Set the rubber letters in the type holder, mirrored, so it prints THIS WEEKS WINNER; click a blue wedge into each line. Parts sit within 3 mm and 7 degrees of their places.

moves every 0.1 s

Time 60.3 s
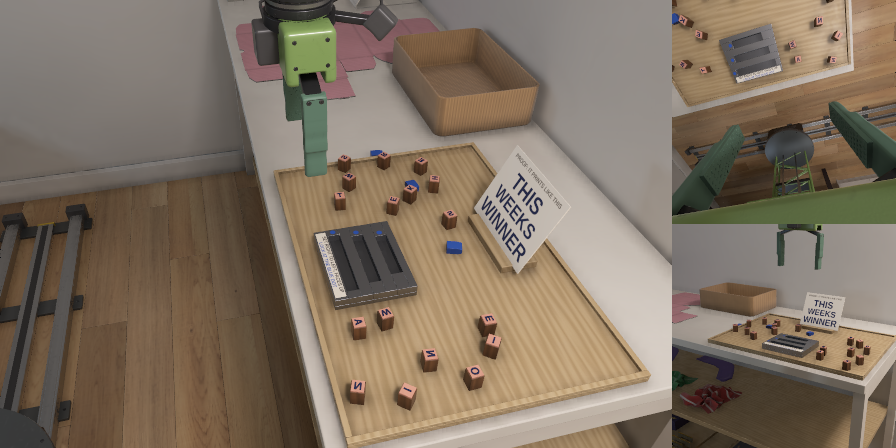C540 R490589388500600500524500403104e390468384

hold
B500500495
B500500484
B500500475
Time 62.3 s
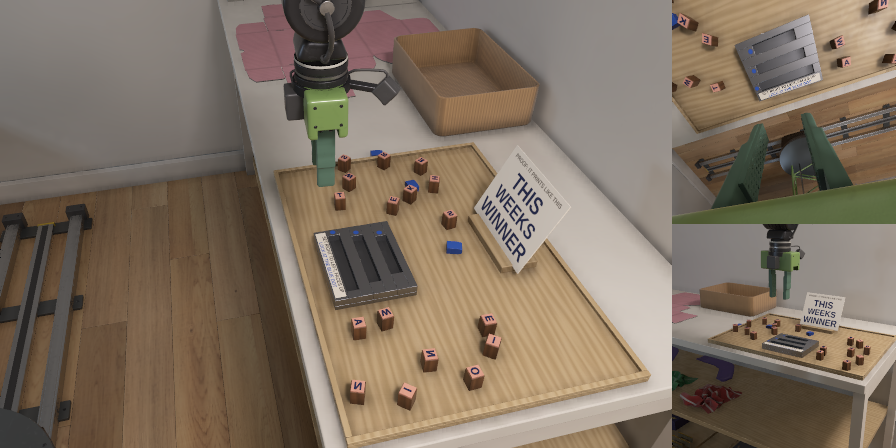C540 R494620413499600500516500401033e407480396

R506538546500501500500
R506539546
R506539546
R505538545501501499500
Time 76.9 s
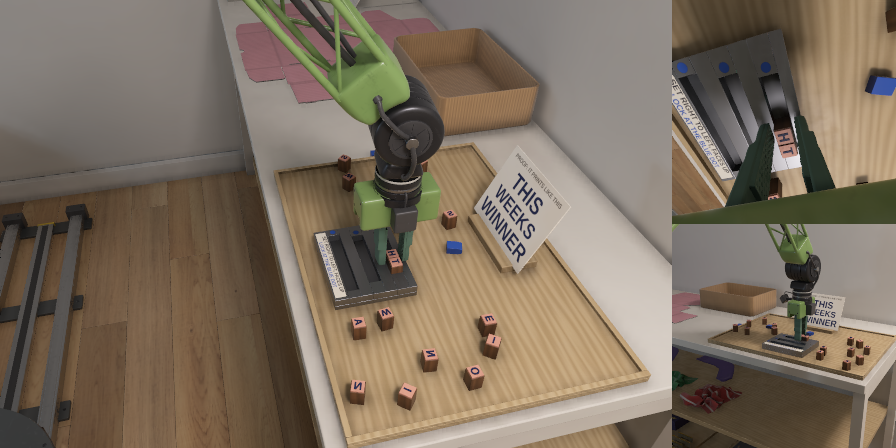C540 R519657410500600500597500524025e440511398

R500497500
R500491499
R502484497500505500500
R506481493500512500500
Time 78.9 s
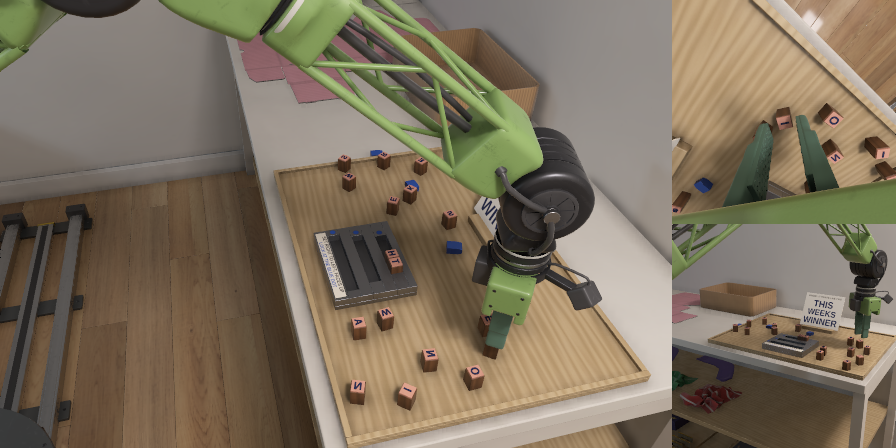C540 R551653370500600500459500409028e453527374

hold
hold
R500500501
hold
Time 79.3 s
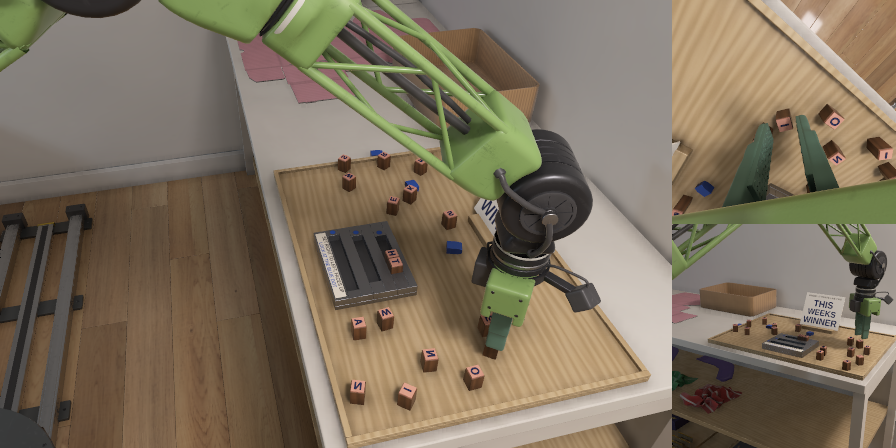C540 R551653370500600500459500409028e453527374

hold
R500508500500500501496
R500516500
R501517500500499500500
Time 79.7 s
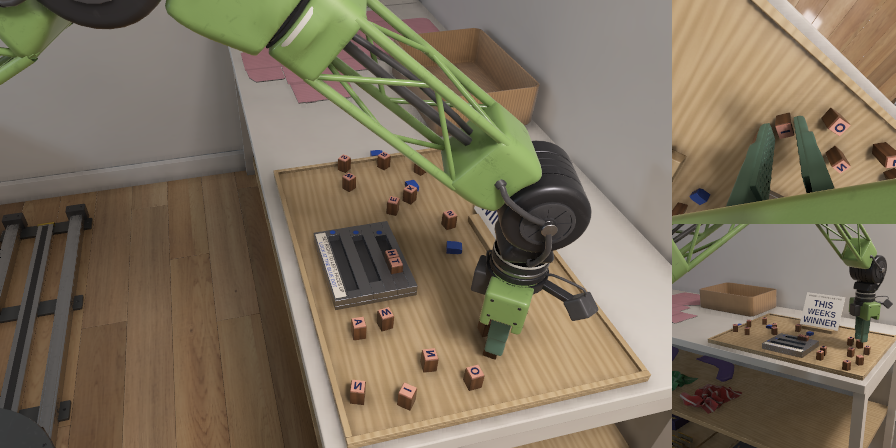C540 R551658370500600500459500409024e454530374

R500511500500499500487
hold
R500503500
hold
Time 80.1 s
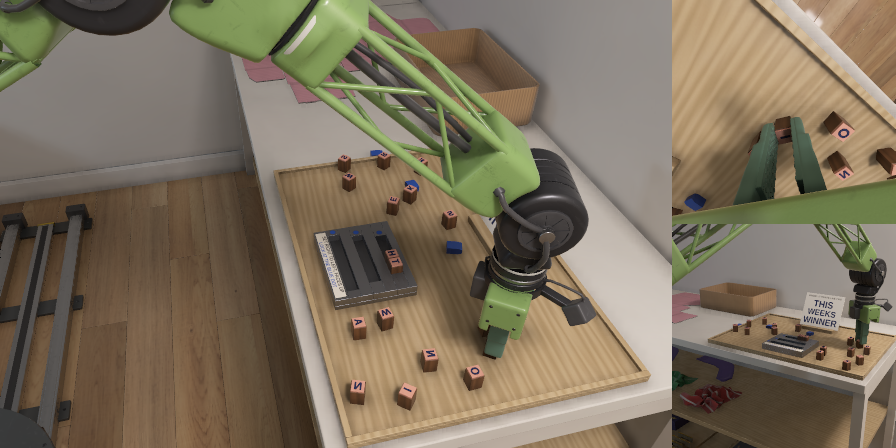C540 R551659370500600500460500409017e455531374

R500501500500500500493
R500495500500500500504
R499486502500498500500
R495477507500491499500
R491474513500483499500
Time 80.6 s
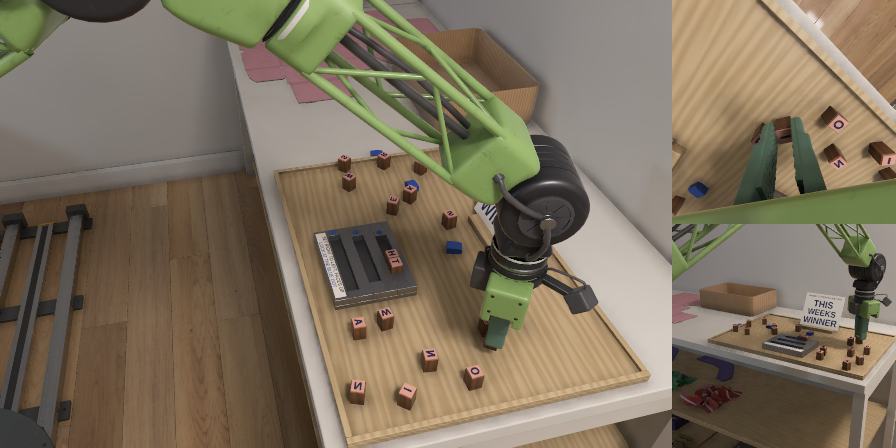C540 R550654371500600500465500406017e453527375

R486480521500471499500
R481490528500461499500
R478496531500457498500
R478498531500457498500
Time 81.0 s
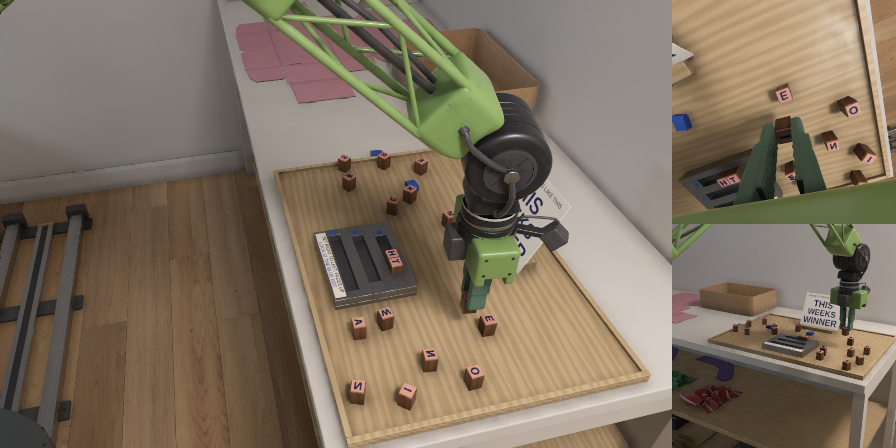C540 R543648380502600500509500400017e446518381

R478500531499457498500
R478501531499456498500
R478499532498456498500
R478499532498455498500
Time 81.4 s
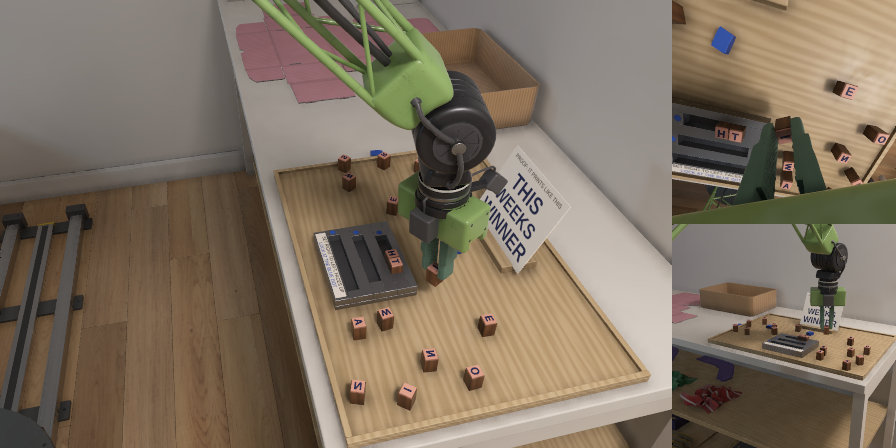C540 R532648395505600501573497432017e441510389

R477500533498455498500
R477500532498455497500
R479501531497457497500
R481500527497462498500
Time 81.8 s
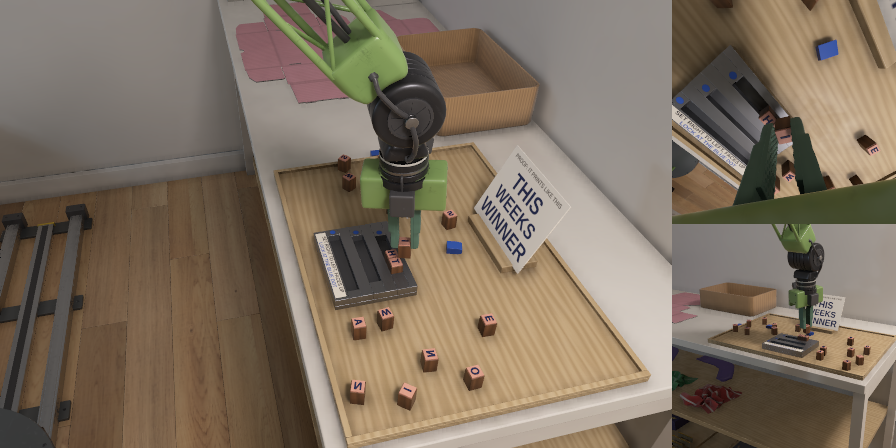C540 R523648409509600502599492492017e435505397

R485503521498470498500
R491509513499481499500
R496512506499491500500
R499511502
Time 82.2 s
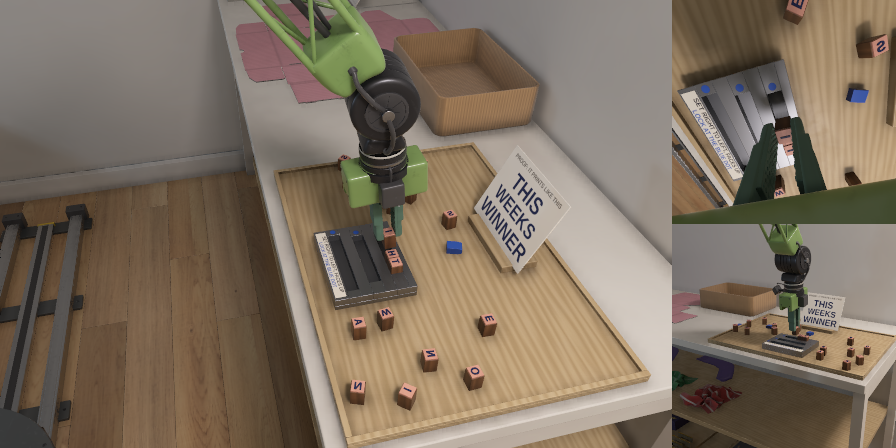C540 R518651415510600502597490523017e434504401

R500508500
hold
hold
hold
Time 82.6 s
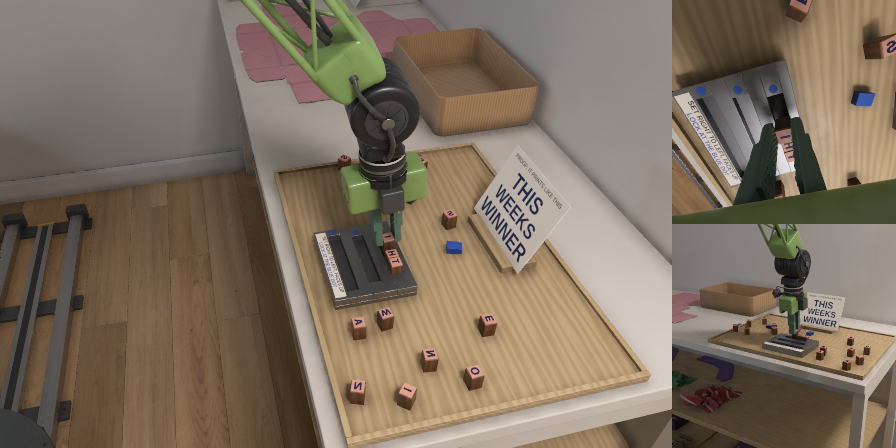C540 R518653415509600502597490524017e435505401

R500501500
R500503500500500499500
R499503499
R498502499500500500500
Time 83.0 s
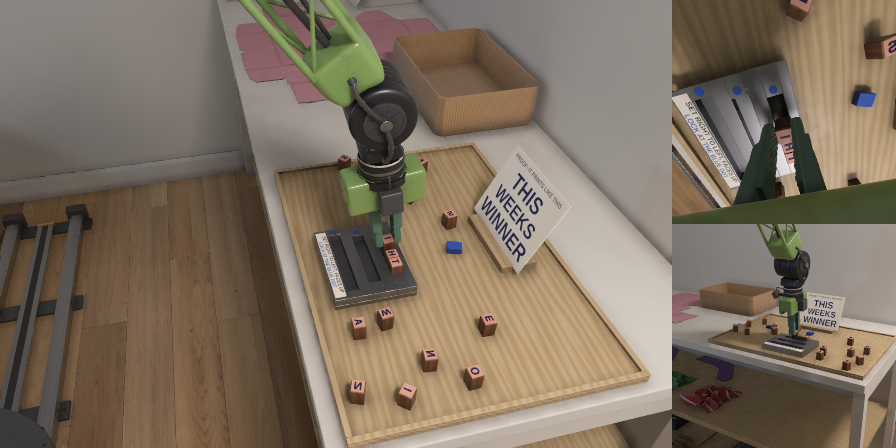C540 R518654415510599502597489524017e435505401

R498502499500500502500
R500504499499500504500
R500506498499500506500
R500506499499500506500
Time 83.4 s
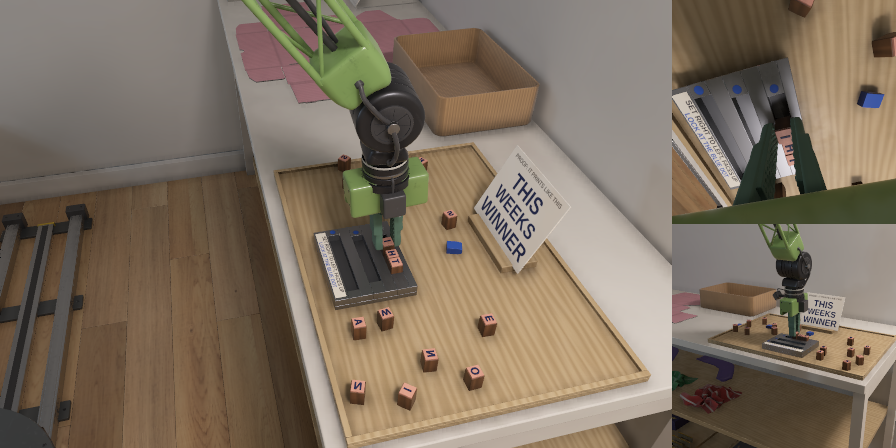C540 R518656415505600501597495524017e437508401

R500505498499500504500
R500505499499500503500
R500503499
hold
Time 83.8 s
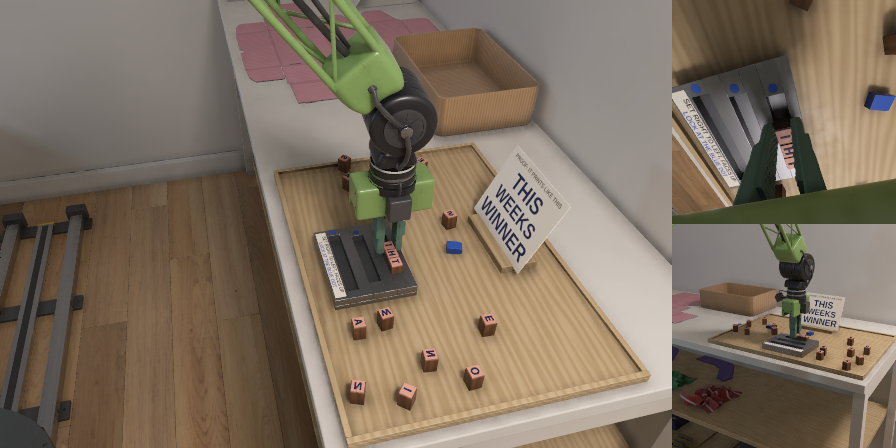C540 R518657414500600500597500524017e439510402

hold
R500501500500500500510
R500501500500500500508
hold
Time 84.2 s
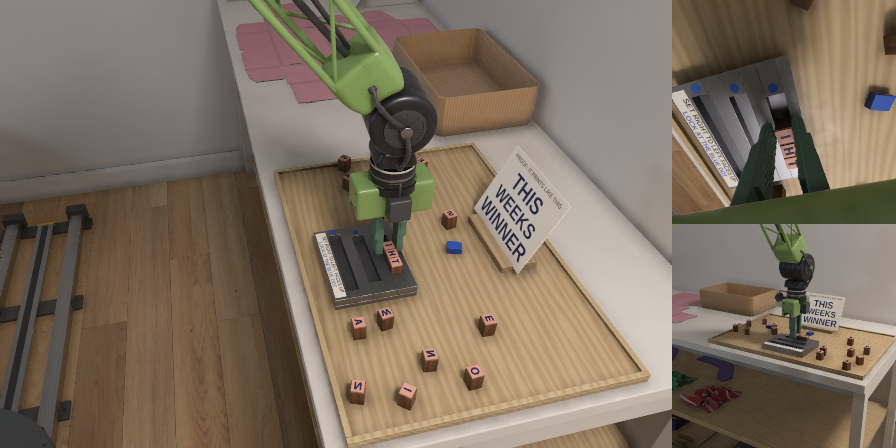C540 R518657414500600500597500524025e439510401

hold
R500497500
R500492500
R501488501500501500500
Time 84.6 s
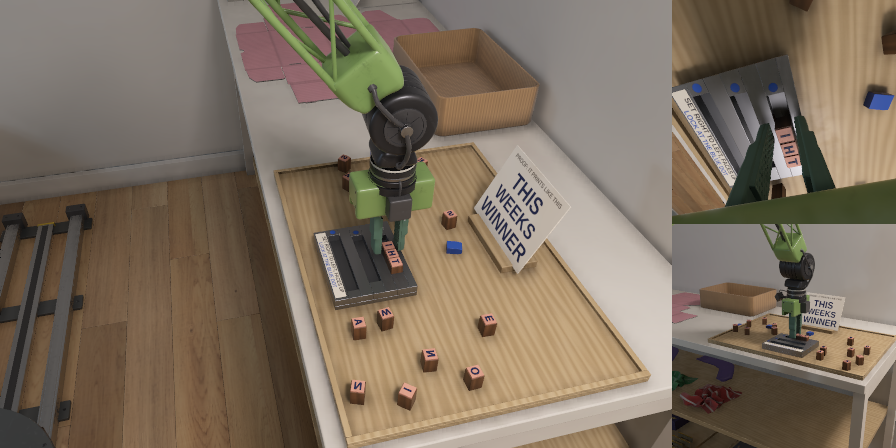C540 R518656414500600500597500524025e438509401

R503487502500504500500
R507491505500510500505
R512495509500518500500
R518499513500527500500
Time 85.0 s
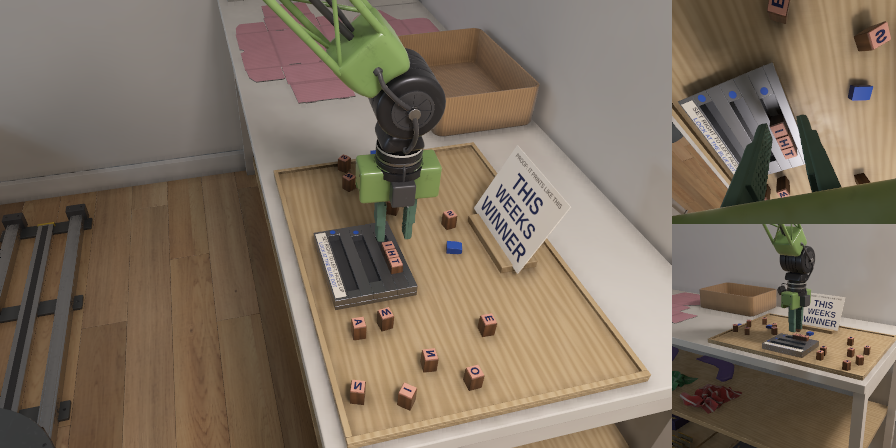C540 R521651416500600500600500509030e438509402

R523501517500534500500
R525500519500538500500
R526500520500539500500
R526500520501539500500
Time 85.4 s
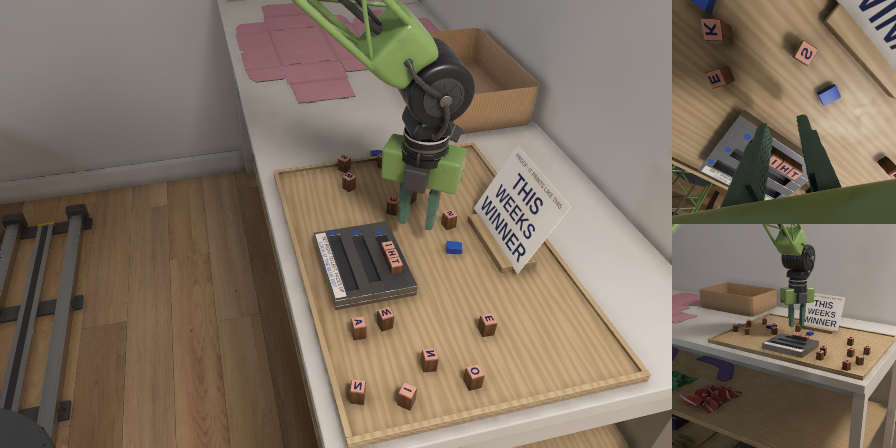C540 R531651424500600500590500456030e443516407

R526500519501539500500
R524501518500537500500
R521502516500532500500
R516503513500525500500
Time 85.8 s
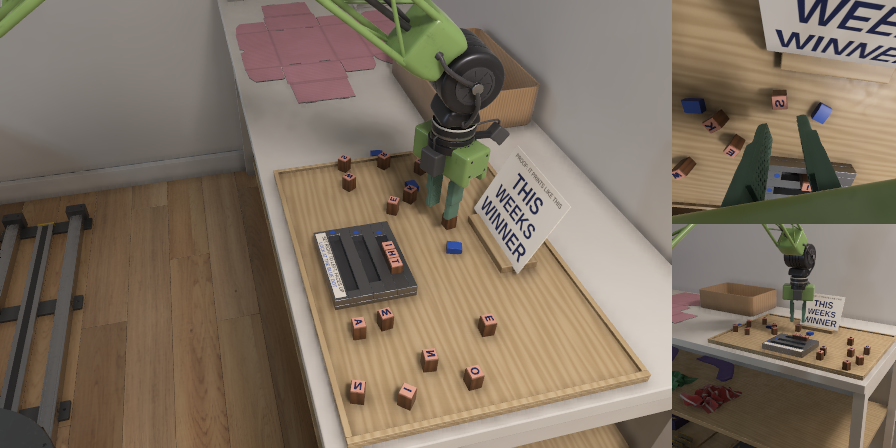C540 R541652432499600500554501416030e448524411

R510504507500515500500
R505504503500507499500
hold
hold
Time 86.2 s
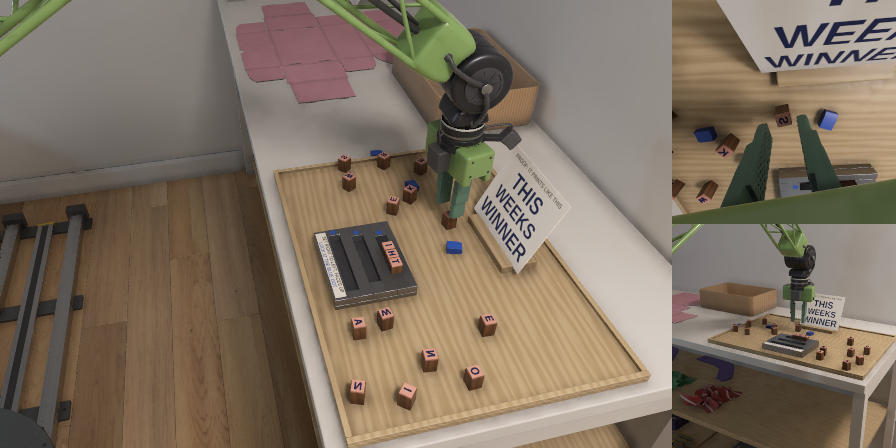C540 R544653434500600500541500409030e449527413

R500500500500500500500
hold
R500504500
R500511500
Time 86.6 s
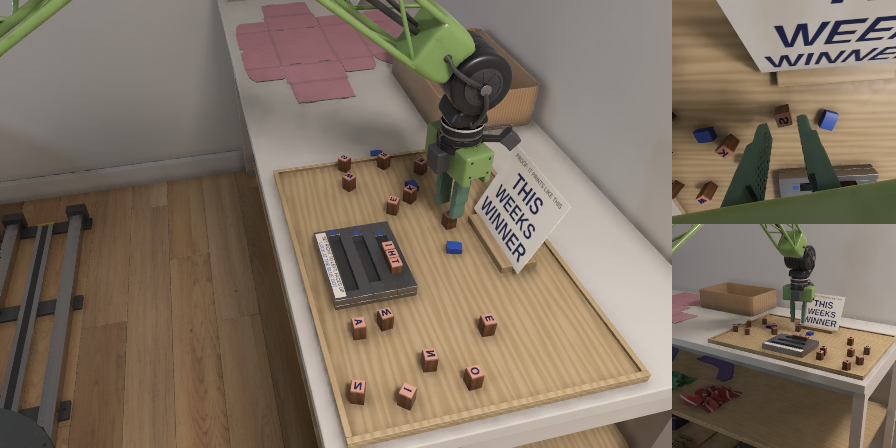C540 R544654434500600500541500409030e449527413

R500516500
R500514500
R500509500500499500481
hold
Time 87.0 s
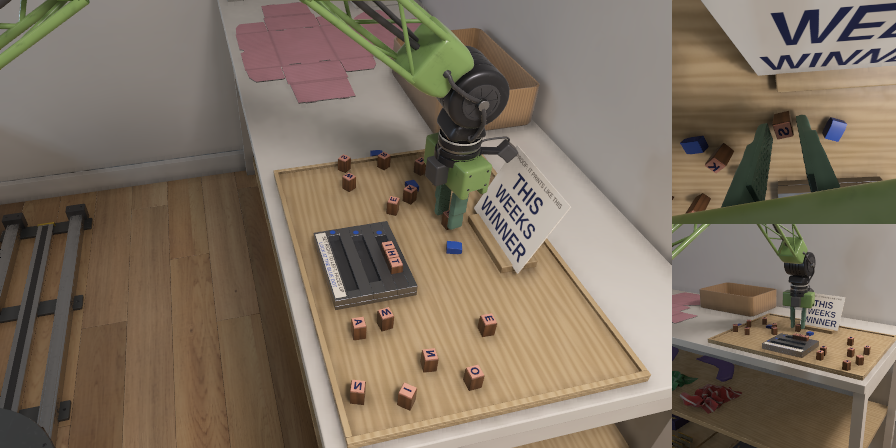C540 R544659434500600500542500409029e451530413

hold
hold
hold
hold
R499497500500502500493
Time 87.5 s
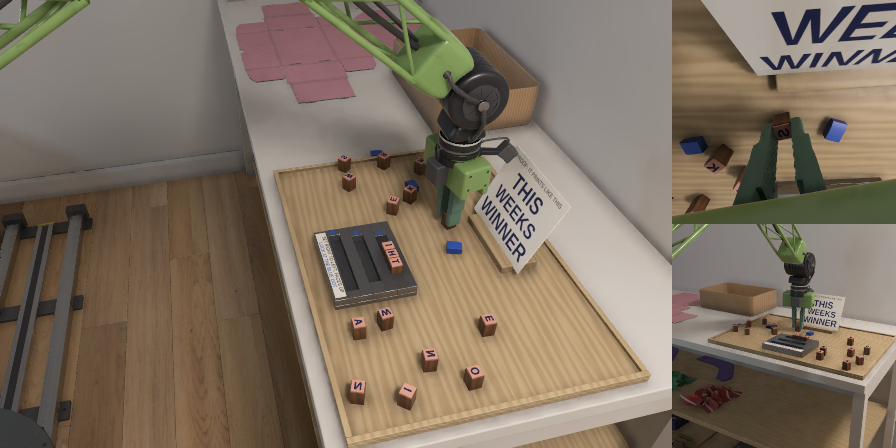C540 R544659434500600500542500409017e451530413

R498490499500505500504
R494483497500511500500
R488479494500521499500
R483481491501530498500
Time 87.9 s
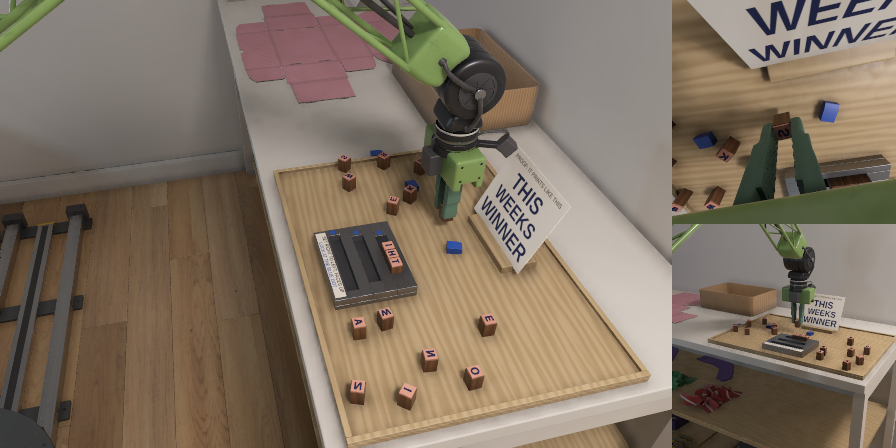C540 R542655434500600500530500405017e448525412

R480488489502536498500
R479496488502539498500
R478499489502541499500
R477499489502541499500
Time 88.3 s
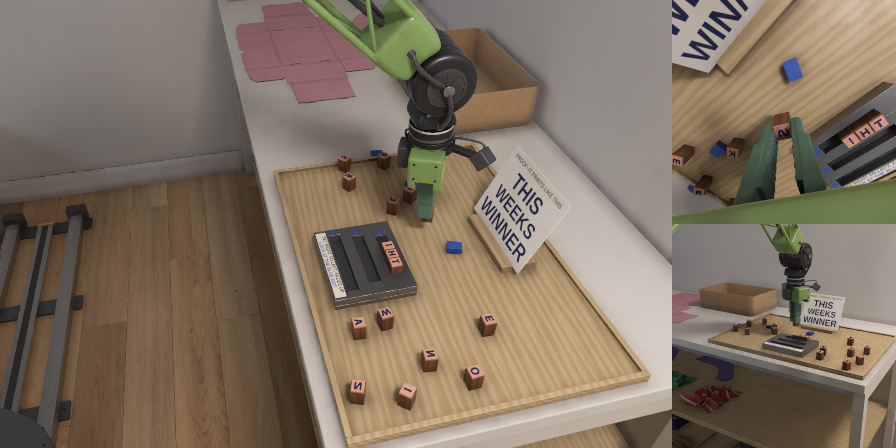C540 R532650428505600502468503405017e441515408

R478500489502541498500
R478500489503541498500
R478500488504541499500
R478500488504540499500
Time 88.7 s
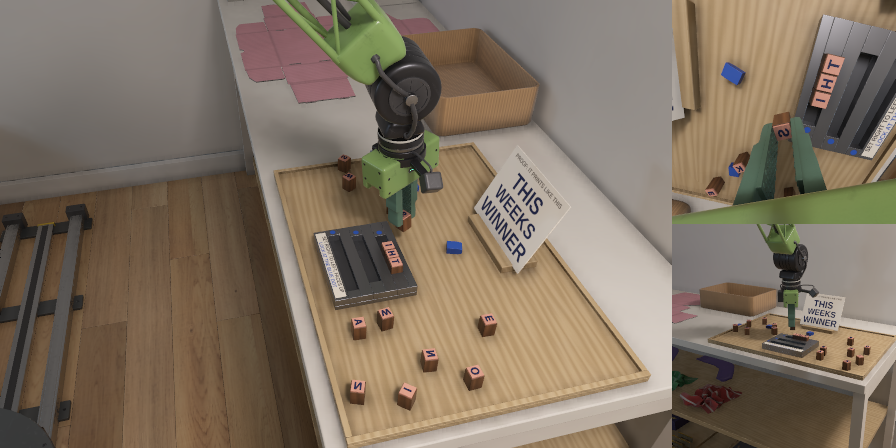C540 R523650423508600502420508441017e436507405

R482502490503533499500
R487505493502524499500
R493507496501514500500
R497507499501506500500
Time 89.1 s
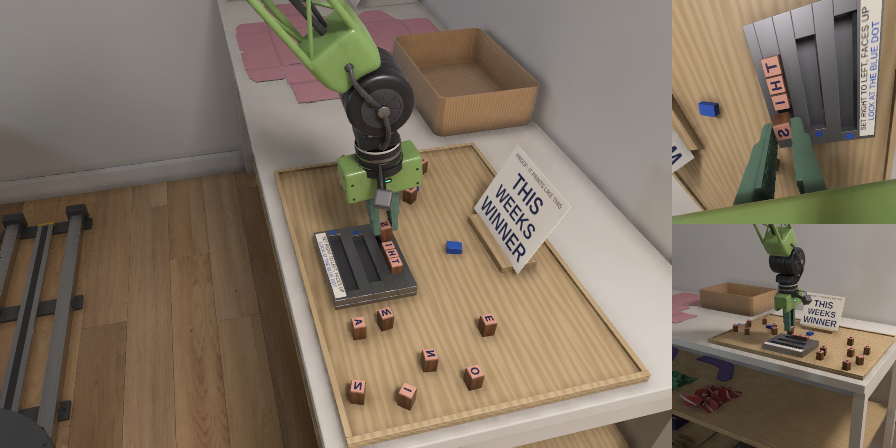C540 R517652420511599502404511475017e433504404

R499505500
hold
R500500500
hold
hold
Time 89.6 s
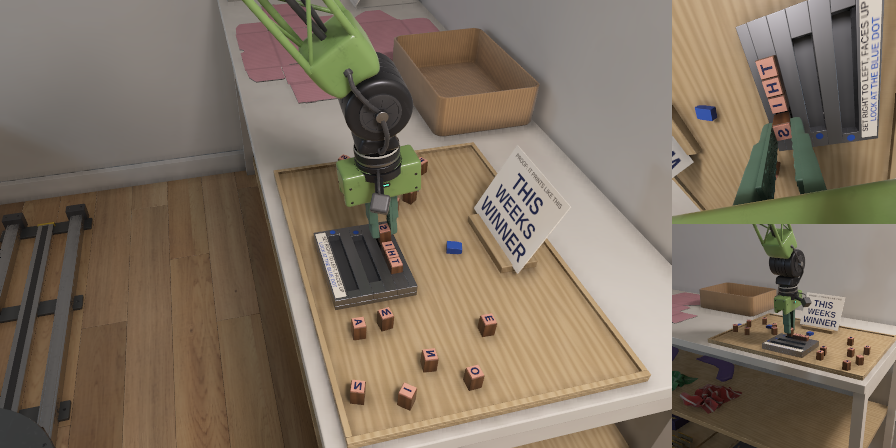C540 R517653420511599503403511477017e434505404

R500502500
R500504500500499501500
R500504499
R499502498499500501500
